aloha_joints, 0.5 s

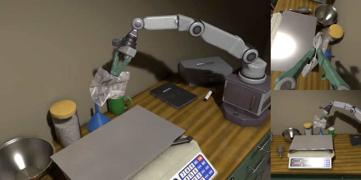R joints 36 56 32 21 61 -36, 573 -339 353, 59 -5 -81, -9 -100 -1, 1. Camera 1148 411 844, -57 -63 -52, -72 69 -4
[0.636, 0.977, 0.567, 0.363, 1.069, -0.634, 0.01]

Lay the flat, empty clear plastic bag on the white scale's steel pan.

[0.636, 0.977, 0.567, 0.363, 1.069, -0.634, 0.05]
